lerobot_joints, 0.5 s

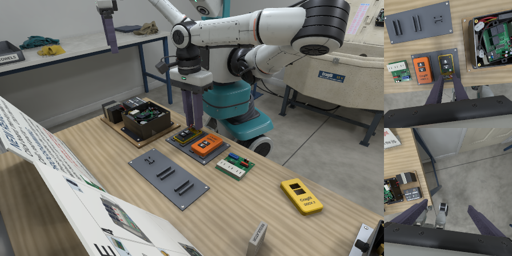R joints 141 27 -113 81 -47 100 -132, 440 -159 1103, 0 0 -100, 0 -100 0, 128. L joints -20 122 41 136 -57 85 -99, 279 268 940, -3 8 -100, 36 -93 -9, 27. Torso joints 254. Base. Camera 517 820 1319, -32 -77 -55, -92 40 -2
{"right_j1.pos": 141.0, "right_j2.pos": 27.4, "right_j3.pos": -113.5, "right_j4.pos": 81.2, "right_j5.pos": -47.0, "right_j6.pos": 100.5, "right_j7.pos": -131.7, "right_grip.pos": 100, "left_j1.pos": -20.0, "left_j2.pos": 121.8, "left_j3.pos": 41.5, "left_j4.pos": 136.0, "left_j5.pos": -57.5, "left_j6.pos": 85.2, "left_j7.pos": -98.6, "left_grip.pos": 21, "t1.pos": 253.7, "forward.pos": 0.0, "left.pos": 0.0, "turn_left.pos": 0.0}

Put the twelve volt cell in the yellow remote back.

{"right_j1.pos": 141.0, "right_j2.pos": 27.4, "right_j3.pos": -113.5, "right_j4.pos": 81.2, "right_j5.pos": -47.0, "right_j6.pos": 100.5, "right_j7.pos": -131.7, "right_grip.pos": 100, "left_j1.pos": -20.5, "left_j2.pos": 121.3, "left_j3.pos": 40.6, "left_j4.pos": 136.8, "left_j5.pos": -58.9, "left_j6.pos": 84.4, "left_j7.pos": -98.4, "left_grip.pos": 19, "t1.pos": 253.7, "forward.pos": 0.2, "left.pos": 0.0, "turn_left.pos": 0.0}
